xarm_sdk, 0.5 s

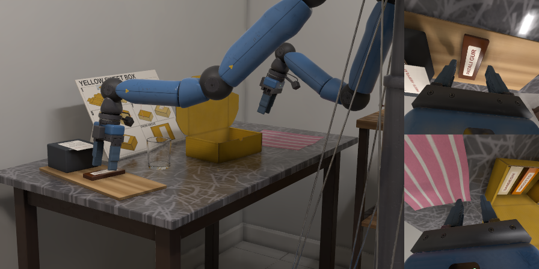R 539 -168 885, 26 18 -95, -31 94 10, 40. L 576 528 797, -1 18 -98, -100 0 0, 68. Base. Camera -893 1571 1271, 70 -69 -21, -70 -71 1
right.set_servo_cartesian([538.8, -168.2, 885.2, 174.3, 17.6, -163.4])
right.set_gripper_position(359)
left.set_servo_cartesian([576.0, 528.2, 797.0, 179.7, 10.2, -89.8])
left.set_gripper_position(612)
base.move(0.0, 0.0, 0.0)

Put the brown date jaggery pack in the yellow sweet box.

right.set_servo_cartesian([539.2, -168.3, 884.9, 174.3, 17.6, -163.4])
left.set_servo_cartesian([581.2, 525.1, 795.8, 179.6, 10.2, -89.9])
base.move(0.1, -0.1, 0.0)
